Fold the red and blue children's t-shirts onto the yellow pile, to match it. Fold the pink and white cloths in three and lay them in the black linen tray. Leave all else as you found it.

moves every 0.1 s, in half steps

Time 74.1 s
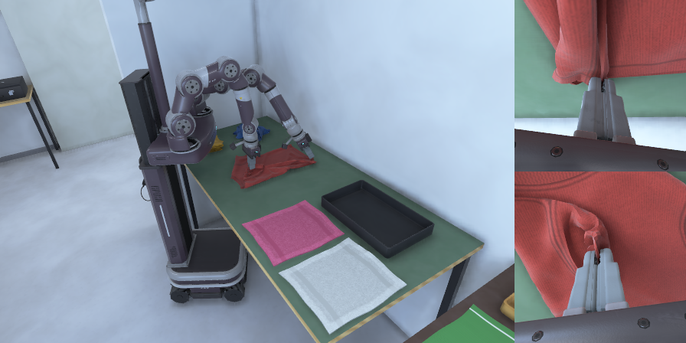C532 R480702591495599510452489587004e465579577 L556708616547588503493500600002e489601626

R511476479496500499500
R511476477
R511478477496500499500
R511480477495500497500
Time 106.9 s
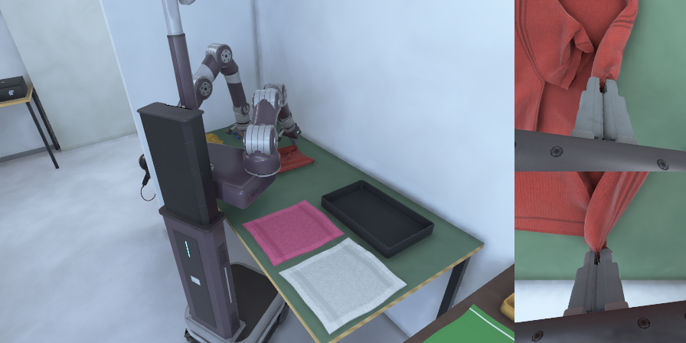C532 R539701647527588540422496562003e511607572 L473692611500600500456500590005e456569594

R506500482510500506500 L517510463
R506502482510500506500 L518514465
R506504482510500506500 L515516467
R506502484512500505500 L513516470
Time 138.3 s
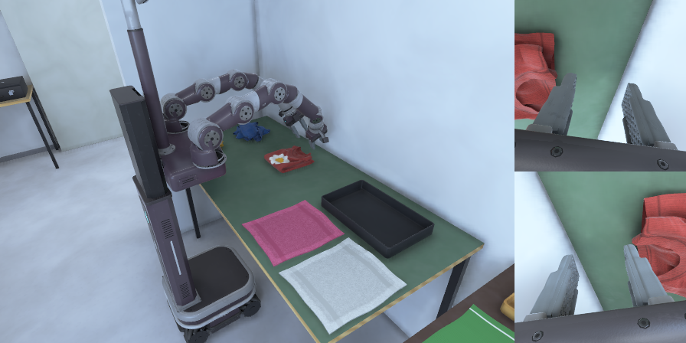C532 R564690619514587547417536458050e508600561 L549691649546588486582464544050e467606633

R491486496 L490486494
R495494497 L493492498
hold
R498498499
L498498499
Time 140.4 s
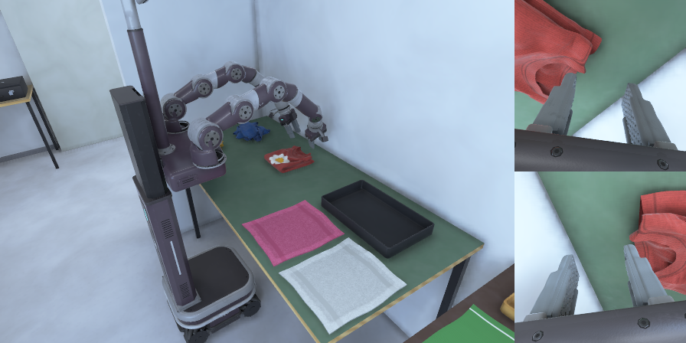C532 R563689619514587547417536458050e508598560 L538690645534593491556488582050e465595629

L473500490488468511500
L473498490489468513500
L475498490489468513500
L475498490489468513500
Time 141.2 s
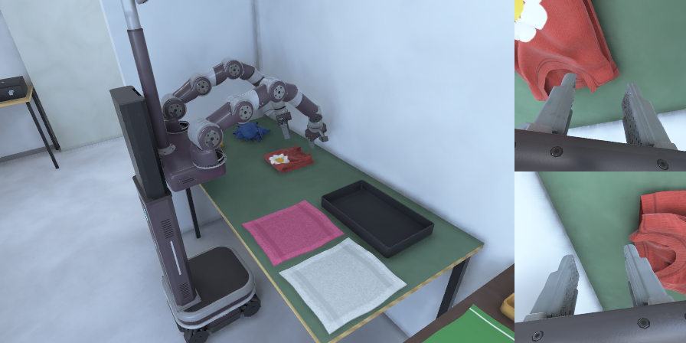C532 R563689619514587547417536458050e508598560 L527690642522597488510510599050e464590628

L475498490489468513500
L475498490488468511500
L475498490488468511500
L475496490489468513500
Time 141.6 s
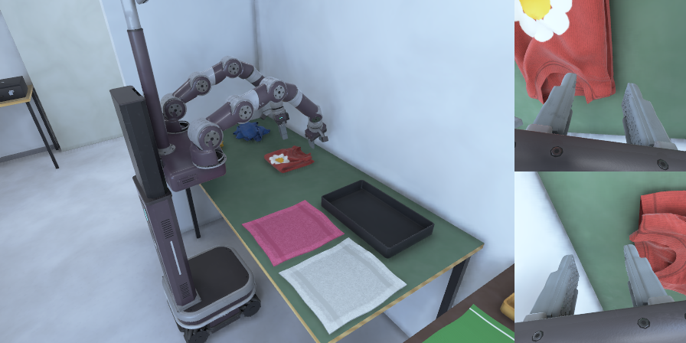C532 R563689619514587547417536458050e508598560 L522690640516597484484519597050e463589628

L475498490489470513500
L477498491490472511500
L479498491492476508500
L486496493493482506500
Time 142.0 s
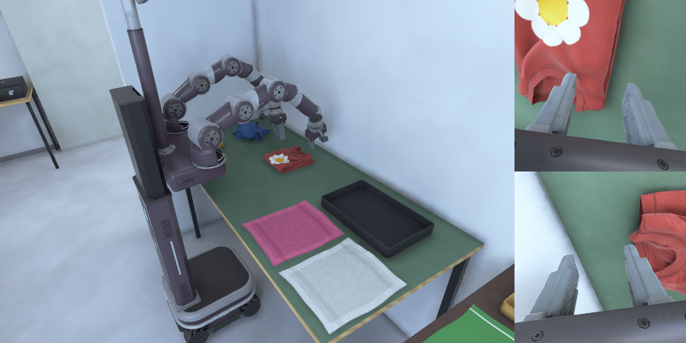C532 R563689619514587547417536458050e508598560 L518689638512597480462523590050e462587629

L491498496495490505500
L495498497499496502500
L498498499
hold
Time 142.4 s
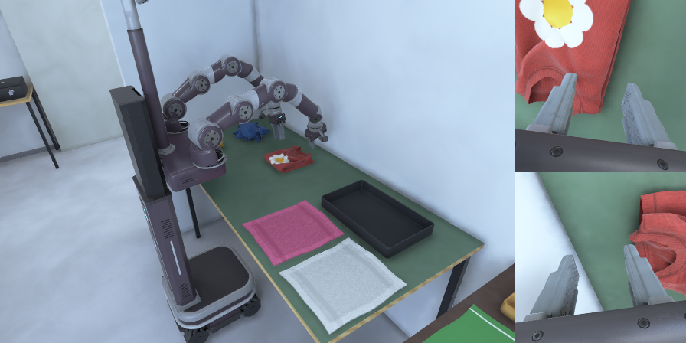C532 R563689619514587547417536458050e508598560 L517689637511597479457524587050e462587629

hold
R493496496
R487496491
R477494483
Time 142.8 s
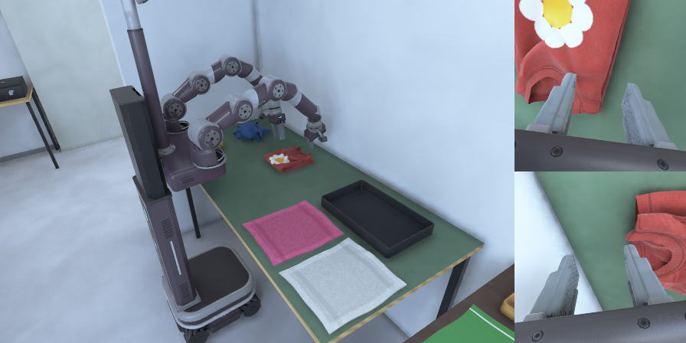C532 R561689618514587547417536458050e507597560 L517689637511597479457524587050e462587629

R467494477
R460492473
R457490468
R454490466
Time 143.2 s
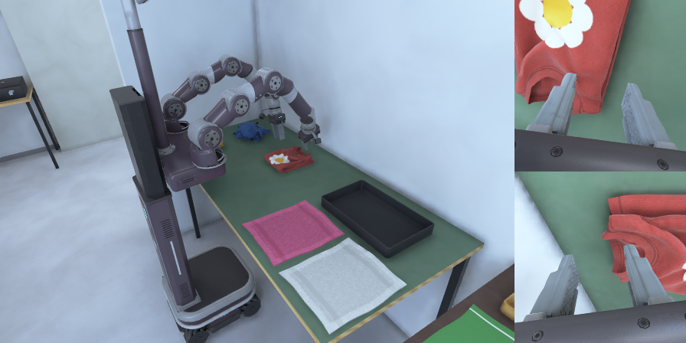C532 R553687611514587547417536458050e504588558 L517689637511597479457524587050e462587629

R454492466
R459492469
R465494474
R473496482
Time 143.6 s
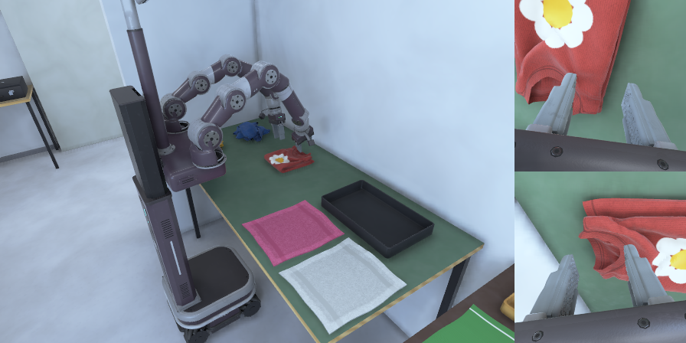C532 R545686605514587547417536458050e501582555 L517689637511597479457524587050e462587629

R483498488
R490498494
hold
hold
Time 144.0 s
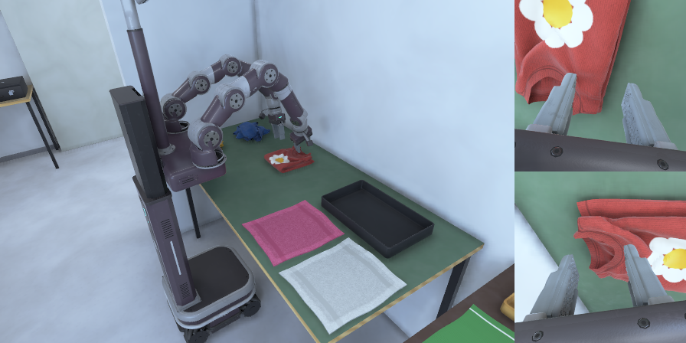C532 R544686605514587547417536458050e500580554 L517689637511597479457524587050e462587629

hold
hold
R502496501502504500500
R508494506506512500500
R515492509508522500500
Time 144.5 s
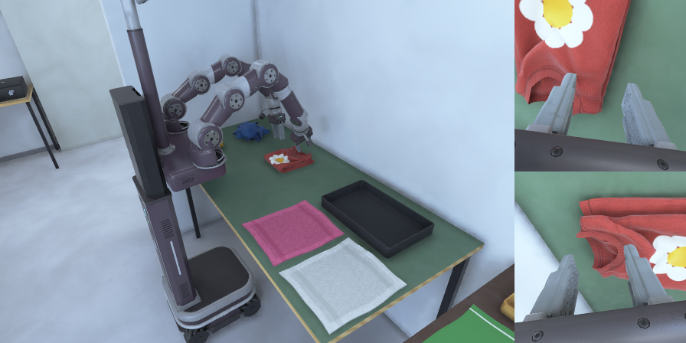C532 R545685605516586548415537462050e500580554 L517689637511597479457524587050e462587629

R521490511509530502500
R526488512511538503500
R531486509514546505500
R534486504514554507500
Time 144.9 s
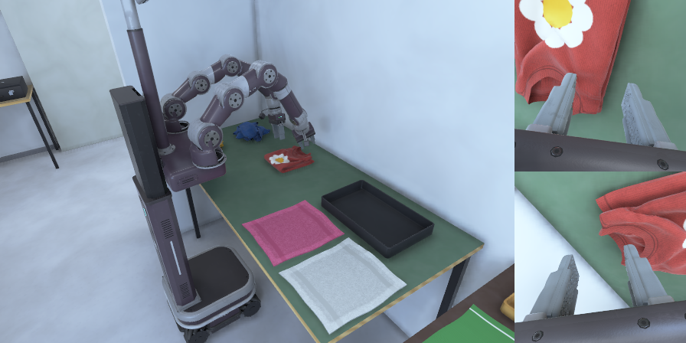C532 R551683608527583549407536490050e499581555 L517689637511597479457524587050e462587629

R533488500515560509500
R527492493516564513500e497502511 Le502506501
R521496486514568515500e497500511
R519504477511568518500
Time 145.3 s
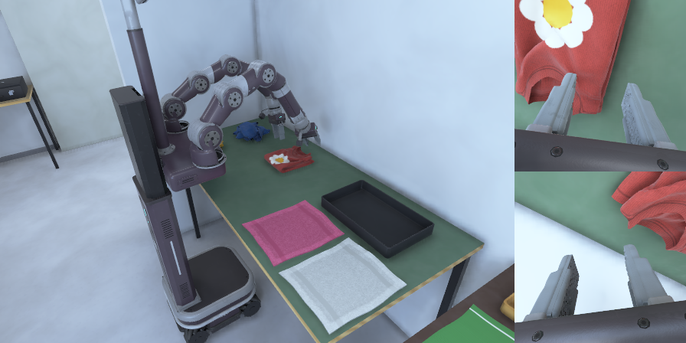C532 R558682607541581541411525539050e498581557 L517689637511597479457524587050e462588629

R514512464503566520500
R501520454496562526500e500508510
R481524457493556531500e502510508
R458526471497550538500e500514506 Le500502500
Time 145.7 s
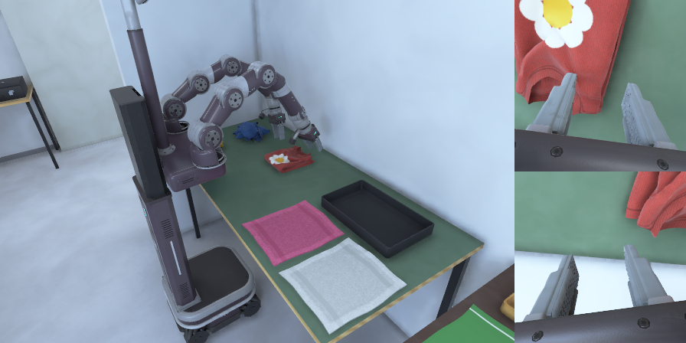C532 R558686598539589521435511575050e498582558 L517689637511597479457524587050e462588629

R444522489502544543500e502512508
R436516508507536544500e504512507
R434508523511530543500e503514505 Le500504500
R436502531514522540500
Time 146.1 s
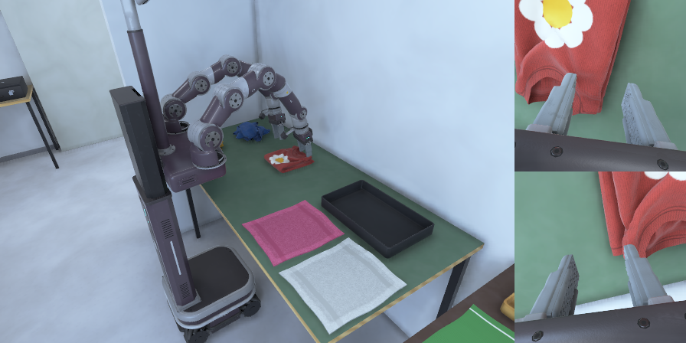C532 R545690599514597517459490591050e498584559 L517689637511597479457524587050e462588629

R443494535515514535500
R456492523510500531500
R474492502503482522500
R491496488499476511500
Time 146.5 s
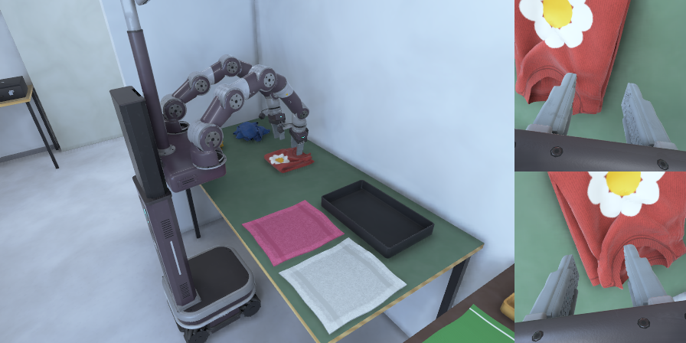C532 R535689604492597523463476590050e499586560 L517689637511597479457524587050e462588629

R499498488499484502500
hold
hold
R500500500 L500500498500500500496
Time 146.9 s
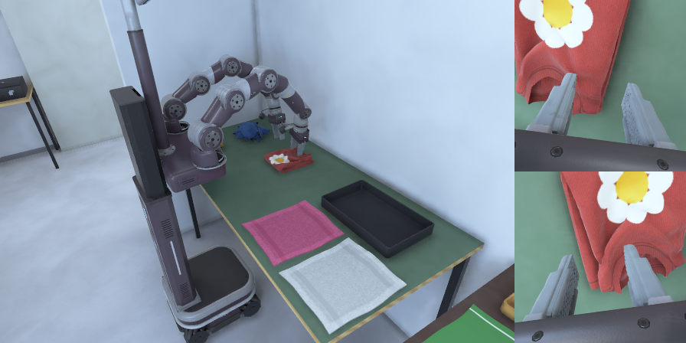C532 R535689602490597522457476587050e500587559 L517689637511597479457524587050e462588629

R502504501 L503504497
R505512503 L511512495
R507518504 L516518496
R510524506498500500500 L517522496
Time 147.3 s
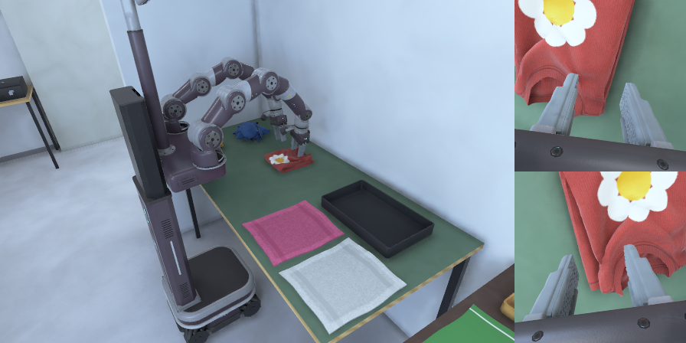C532 R537692603490597522457476587050e501590560 L519692637510597479457524587046e464591629

R512526507 L517524496
R508526506 L513526495
R503526503 L509528496
R500528502 L503528497
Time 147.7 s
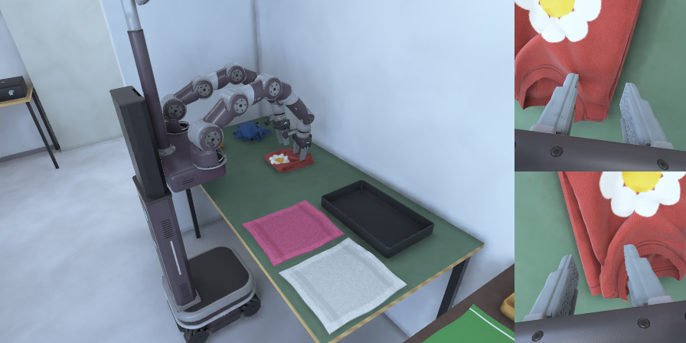C532 R539698605489597521457476587050e503596562 L522698636510597479457524587046e466598629

R498530500 L500530498
R498528500 L500532498
R498528499 L500530498
R498526499 L498528499
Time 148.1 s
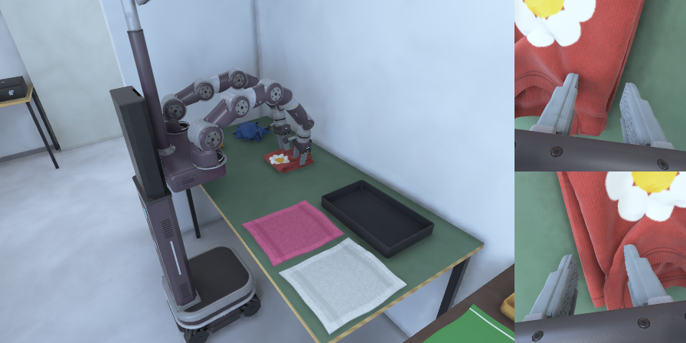C532 R539705605489597521457476587050e504601563 L523705635510597479457524587046e468603629

R498524499 L498524499
R498516500 L498518499
R498508499 L498510499
R498502499
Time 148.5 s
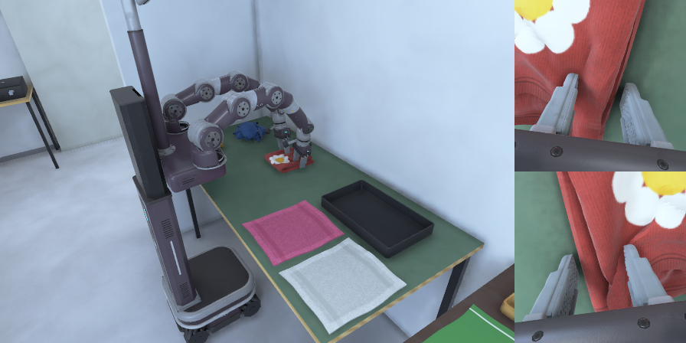C532 R539709605489597521457476587050e505604563 L523710635511597479457524587046e469606629

hold
hold
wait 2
R500500500 L498500500
R500504500 L498504500
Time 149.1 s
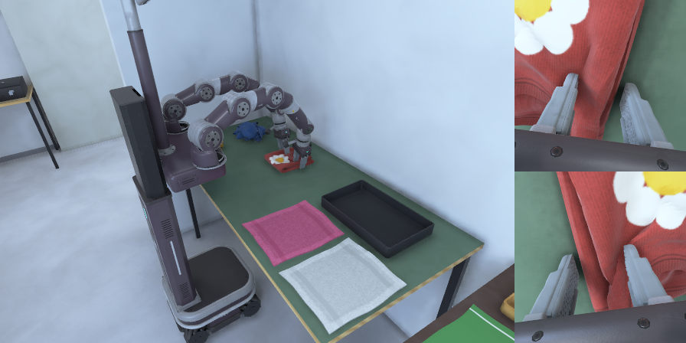C532 R539710605489597521457476587050e505605563 L523710635511597479457524587046e469607629

R498506499 L500506498
R498504499 L500504498
R498504499 L498504499
R498504499
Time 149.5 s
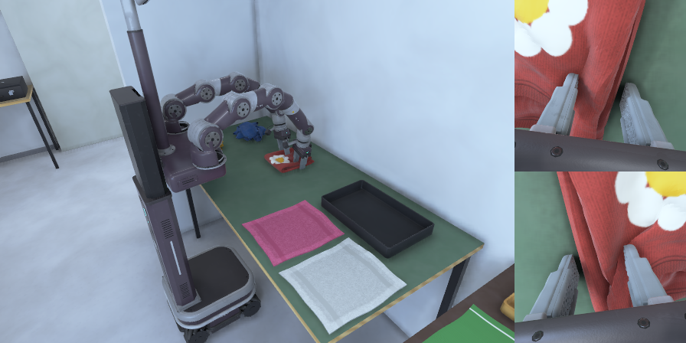C532 R539711605490597521457476587049e505605563 L523711635511597479457524587046e469608629

R498506499 L498502500
L500504500
hold
R498504500
L498504499500500500500
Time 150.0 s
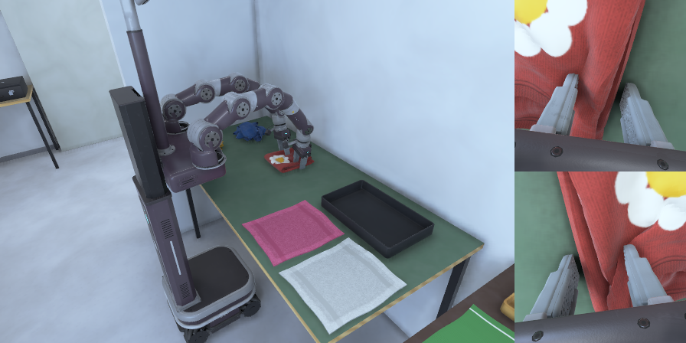C532 R539711605490597521457477587049e505606563 L523712635511597478457524587046e469609629

hold
hold
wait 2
R495506505502498501460 L500506494500500500460
R491506513502498501460 L505506486500500500460
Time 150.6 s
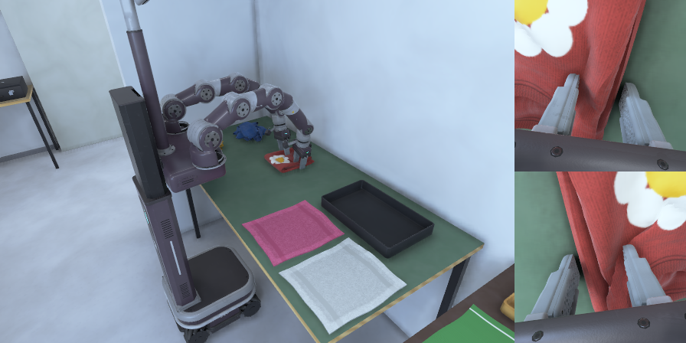C532 R539711605490597521457476587033e505606564 L523712635511597478457524587030e469609629

R489504515500500502490 L507504486500500500470
R490506511498500500494 L503510489
R494504508500500500490 L502510491
R497504503500500500490
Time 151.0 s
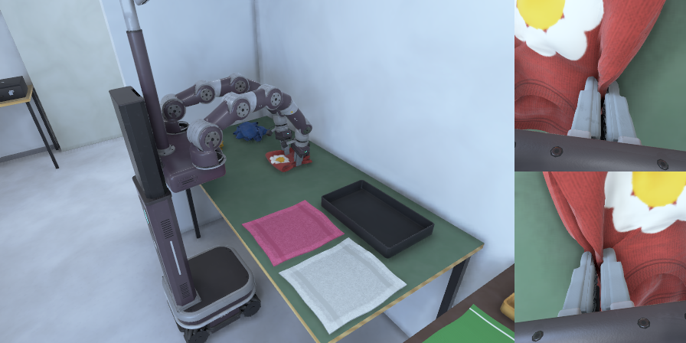C532 R537711608489597522457476587011e504607565 L524711633511597478457525587008e470609628

R498506499500500500494
R498504499500500500494
hold
hold
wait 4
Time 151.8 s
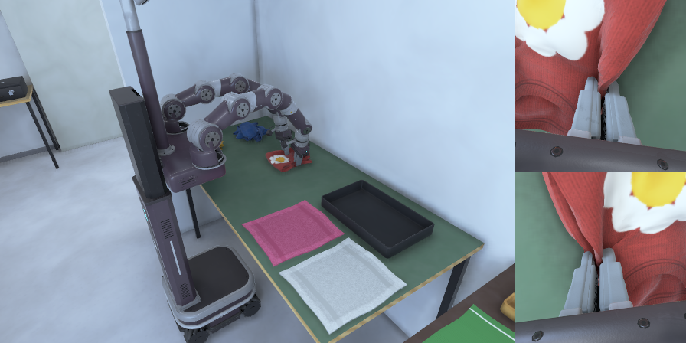C532 R537711608489597522457475587008e504607565 L524711633511597478457525587008e470609628

R499502496 L497508495
R497500497 L497504495
R497494497 L497496495
R497486497 L497490495
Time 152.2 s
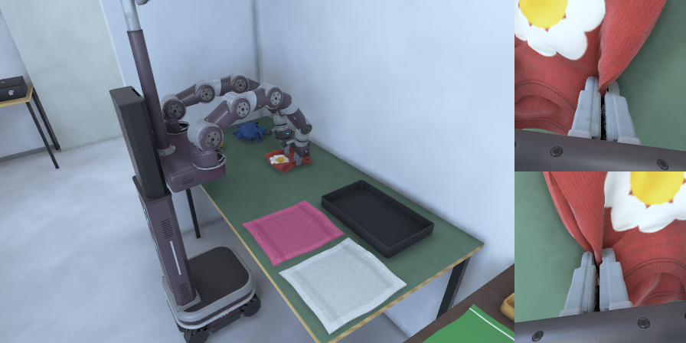C532 R537710608489597522457475587008e504606565 L524710632511597478457524587007e469608628

R495480497 L495482497
R495476497 L495476497
R496474499 L495474497
R496474499 L497472497
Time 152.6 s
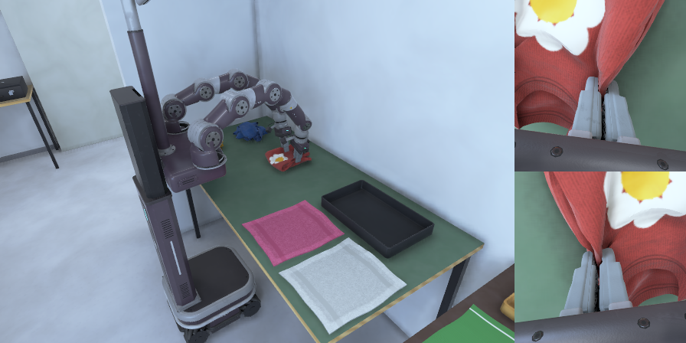C532 R536705608489597522457476587007e503602564 L524706632511597478457524587007e469604627

R498474499 L495474497
R497474497 L496472499
R495476497 L496476499
R496482499 L498478499
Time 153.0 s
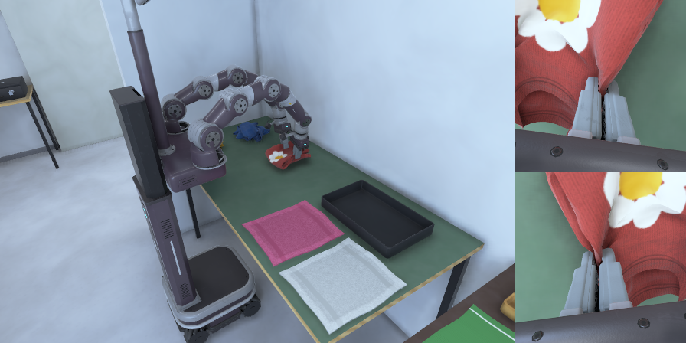C532 R536700608489597522457476587007e502597564 L523701632511597478457524587007e467599627

R498486499 L498486499
R498490499 L498490499
hold
hold
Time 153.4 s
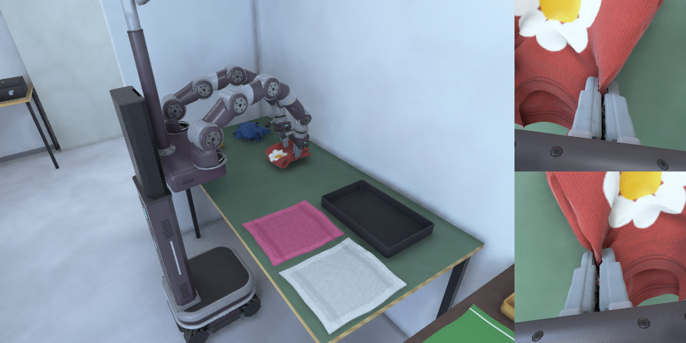C532 R536699608489597522457476587007e502596563 L523699632511597478457524587007e467597626

hold
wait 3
R496492499 L496492499
R493484498 L494484500
R487472499 L487472499
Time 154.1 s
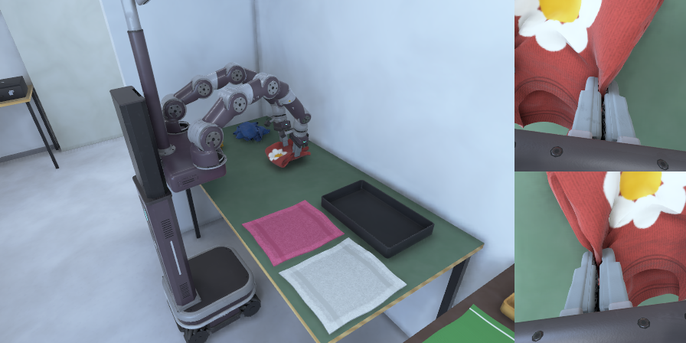C532 R535697607489597522457476587007e501594563 L522697632511597478457524587007e466596626

R483462498 L483462496
R477454498500498500500 L476454496500498500500
R473452499 L471454499
R471460499 L469462500
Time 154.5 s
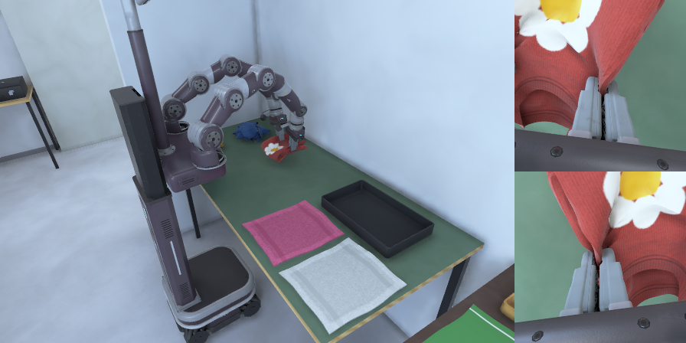C532 R530687607489597522456476587007e497586562 L517688631512597479457524587007e462587626

R471472499 L469472500
R469484500498498500500 L467482500
R465490501 L465488499499498502500
R461492502500498502500 L463492499
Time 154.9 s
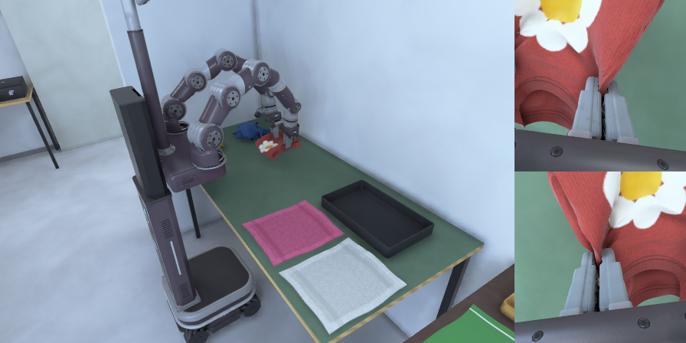C532 R523684607489597521456476586007e493581562 L510684631511597478455525586007e458580625

R461492502 L459492500500498500500
R461492502500498500500 L457494502
R457492502 L455494503
R455494503500498500500 L455494503500498502500
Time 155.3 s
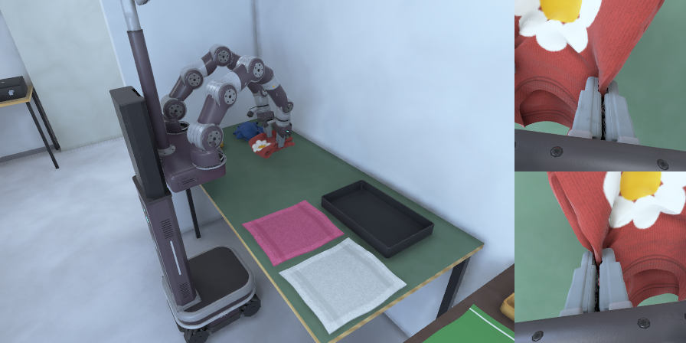C532 R514683608489597521455476586007e488577562 L501683632512597478455525586007e453575626

R456494505 L453494503
R452494506500498500500 L451494504500498500500
R450494504 L450496504
R450494504500498502500 L446496505500498500500
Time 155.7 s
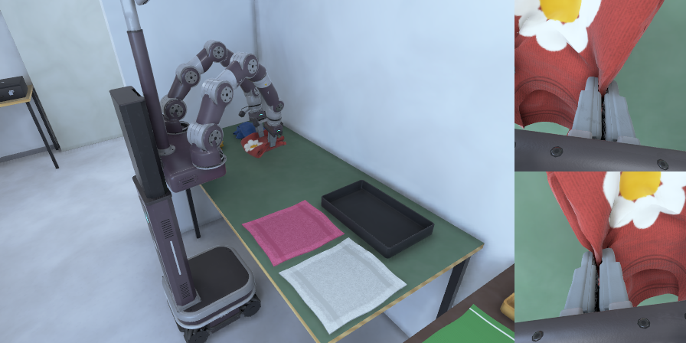C532 R504682610489597521454476585007e482573563 L491683633512597479453525585007e448570627

R448496507500498502500 L446496505
R445496510500498500500 L444496506
R444496508500498500500 L440498509500498502500
R442496508 L438498509
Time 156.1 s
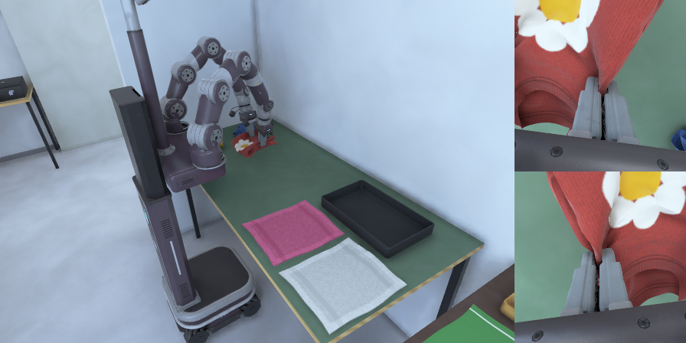C532 R492682612488597520453476585007e476571565 L478682635513597479452524584007e442566629

R442498508500498502500 L438498507
R444498508500496502500 L444498506500498502500e476484512
R452498508 L450498506e481488513
R466498504 L464498505e484492510
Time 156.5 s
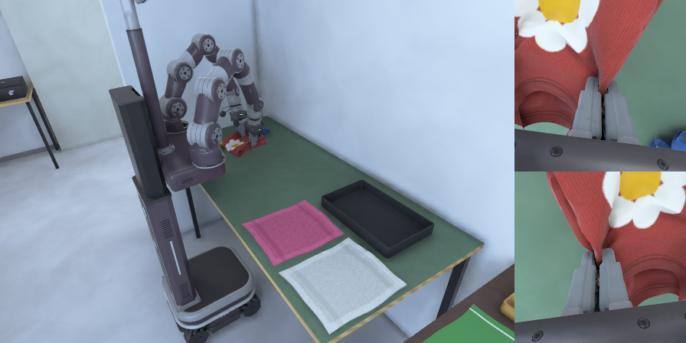C532 R481682614487597520451476584007e470569567 L467682637512597479451524584007e436563631

R478498501 L478500501e491498506
R490498500 L489500499
hold
hold
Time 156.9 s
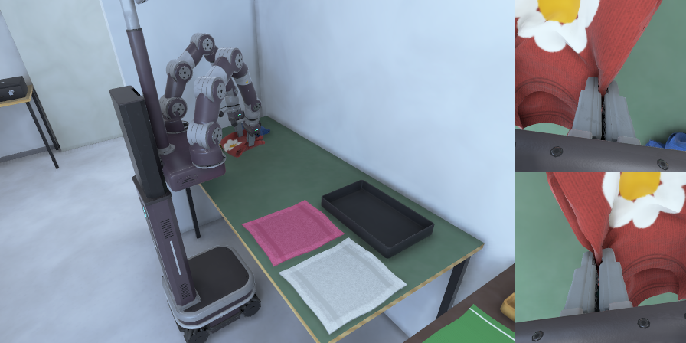C532 R479682614487597520451476584007e469569567 L465682637512597479451524584007e435563632

hold
hold
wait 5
B498504500
B495512500
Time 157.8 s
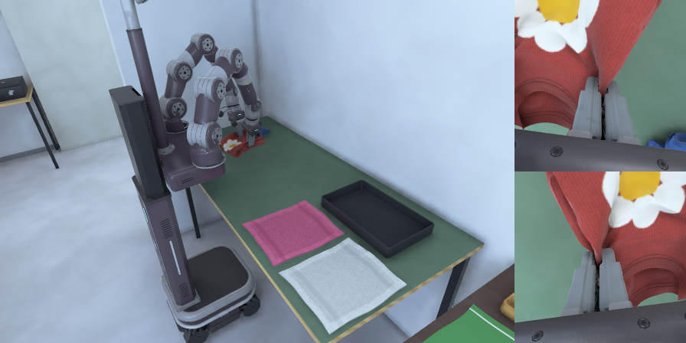C532 R478682615487597521451476584007e468569567 L464682638512597480451524584007e435563632

B491522499
B487532499
B484541499
R495498503500500498500 B481549498
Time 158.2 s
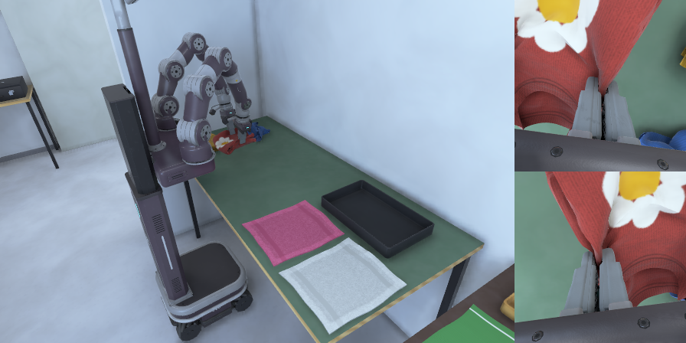C532 R465682625487597521452476584007e457569576 L451682648512597479451524584007e423562640

B479554498
B477558498
B476560498
B475561498
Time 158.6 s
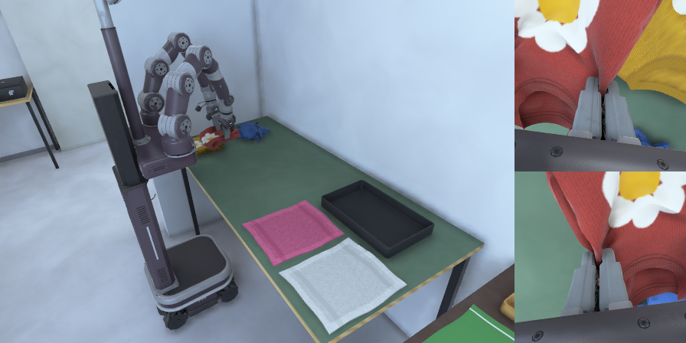C532 R444682642488597520452476584007e436569592 L430682665512597479452524584007e403562657

B476560498
B477558498
B479554498
B481547498
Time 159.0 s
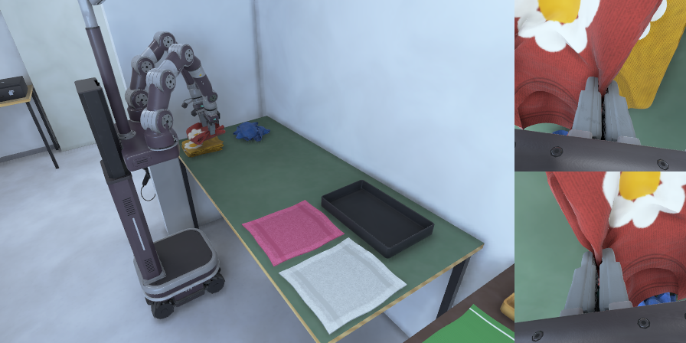C532 R423682658488597520453476585007e415569609 L410682682512597479453524585007e382563674

B484539499
R502498493 L502496493500500500500 B488531499
B492522499
L501498498 B495511500
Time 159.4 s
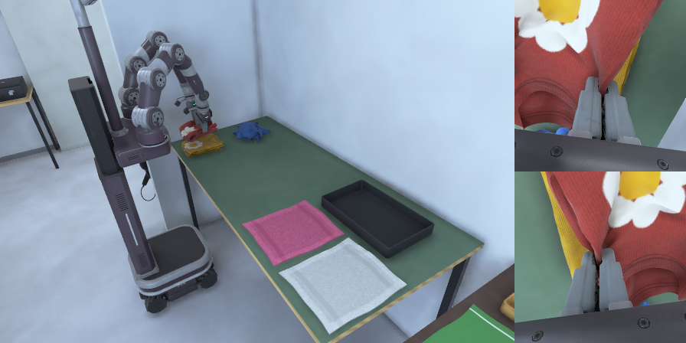C532 R413682666488597520453476585007e403569618 L400682689512597479453524585007e371562683

hold
hold
hold
hold
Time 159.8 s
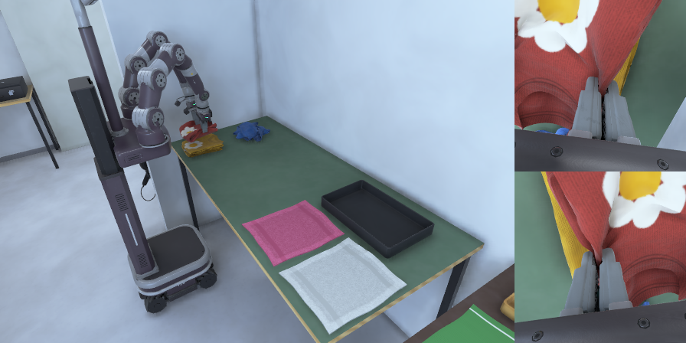C532 R414682665488597521453476585007e402569619 L400682689511597479453524585007e370562684

hold
hold
hold
hold
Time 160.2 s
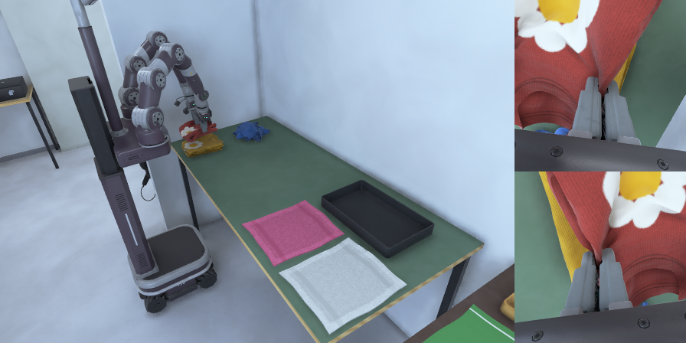C532 R413682666488597521453476585007e402569619 L400682689512597479453524585007e370562684

hold
hold
R499502496 L499502496
R499506494 L499506494
R499512494 L499512494
